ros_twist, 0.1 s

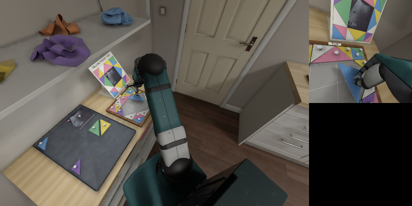R 644 -140 71, -19 10 -98, 93 -31 -21, 2, tips 16 34 125, 16 59 126, 7 44 70. Base. Camera 4 129 769, 54 -37 -76, -56 -83 0

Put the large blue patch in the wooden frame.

twist: {linear: {x: 0.009, y: -0.072, z: -0.001}, angular: {x: 0.44, y: -0.13, z: -1.11}}
gripper: {position: 0.000}
thumb: {thumb_x: 0.000, thumb_y: 0.000, thumb_z: 0.000}
index: {index_x: 0.000, index_y: 0.000, index_z: 0.000}
middle: {middle_x: 0.000, middle_y: 0.000, middle_z: 0.000}
cmd_vel: {linear: {x: 0.000, y: 0.000}, angular: {z: 0.00}}
